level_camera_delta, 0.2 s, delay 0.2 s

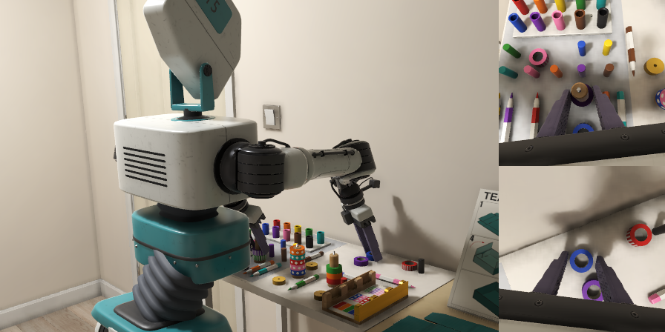R 345 601 1579, 34 94 7, 21 0 -98, 52. L 4 573 1590, 32 87 38, 76 0 -65, 41. Base. Camera 618, -1 20 98, 100 4 0

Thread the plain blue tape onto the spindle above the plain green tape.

R500500500500500501486 L500500500500500500511 B500500500
